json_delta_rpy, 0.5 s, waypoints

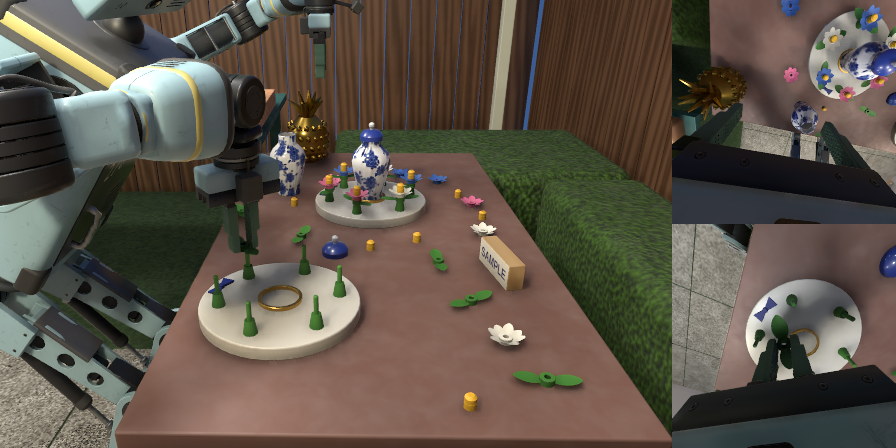R 380 -275 108, 0 0 -100, 81 59 0, 18. L 481 304 274, 0 0 -100, 0 -100 0, 110. Base. Camera 526 -1016 461, -1 92 -40, 100 1 -1

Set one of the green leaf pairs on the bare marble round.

{"right": {"position": {"x": 17.9, "y": -99.5, "z": -10.3}, "rotation": {"roll": -0.4, "pitch": 0.2, "yaw": 3.7}, "grip": 0.13}, "left": {"position": {"x": -0.1, "y": -0.9, "z": -0.1}}}
